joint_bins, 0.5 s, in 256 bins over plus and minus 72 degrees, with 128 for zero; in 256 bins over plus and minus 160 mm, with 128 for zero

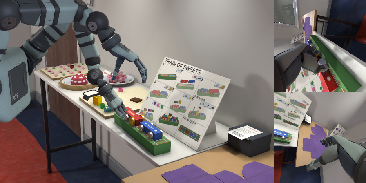R joints 152 11 49 88 55 -26 -14, 550 -89 328, 0 0 -100, 100 0 0, 81, tips 13 -10 103, 18 89 104, 3 90 105, -11 90 102. L joints 140 1 -14 132 -34 29 -82, 472 209 65, 41 31 -86, -56 83 3, 22, tips 13 -15 105, 13 -64 106, 5 -36 62, -8 -34 55. Torso joints 624. Base. Camera 729 -1238 685, -12 94 -33, 99 13 1

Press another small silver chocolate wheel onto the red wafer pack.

128 128 128 128 128 128 128 255 128 128 128 128 128 128 128 128 128 128 128 128 130 127 124 127 131 121 128 70 128 128 128 128 129 128 128 128 128 128 128 129 128 128 128 128
